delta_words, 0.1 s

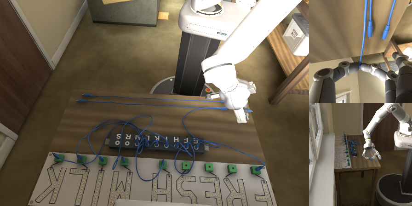R 370 586 386, 63 78 -1, 20 -15 97, 3, tips 0 -15 159, 30 96 175, 0 11 161, -30 95 176. Base. Camera 645, 1 82 58, 100 -2 0

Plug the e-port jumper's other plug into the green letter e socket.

R left 10 up 41 near 11 ccw 1 tipleft 5 close 3t500512493i500499501m500481488r500499501 B500500500
